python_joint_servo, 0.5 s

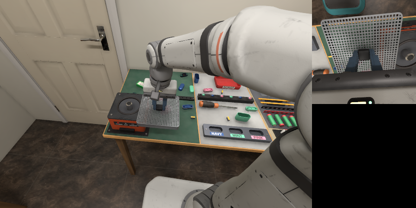R joints -33 -3 121 0 62 31, 365 198 159, 0 1 -100, -4 100 0, 25. Torso joints 352. Base. Head 8 48. Camera 1 161 579, 66 9 -74, 14 -99 0
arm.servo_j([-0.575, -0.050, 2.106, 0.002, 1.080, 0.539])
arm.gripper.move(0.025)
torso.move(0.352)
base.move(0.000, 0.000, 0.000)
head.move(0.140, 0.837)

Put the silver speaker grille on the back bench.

arm.servo_j([-0.482, -0.015, 2.337, -0.004, 0.817, 0.449])
arm.gripper.move(0.001)
